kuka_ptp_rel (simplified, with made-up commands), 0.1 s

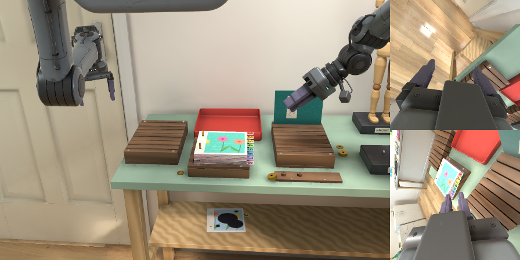R joints 24 78 -68 102 -37 30 66, 297 -298 176, -1 77 -64, 63 -49 -60, 19. L joints -2 3 8 103 16 -102 7, 410 333 147, 0 0 -100, 50 -87 0, 94. Torso joints 531. Base. Camera -773 -166 599, 90 13 -43, 12 -99 -4

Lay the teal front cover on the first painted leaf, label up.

R: PTP_REL {A1 3.97, A2 -0.79, A3 0.57, A4 -0.60, A5 -5.98, A6 -3.07, A7 -4.69}
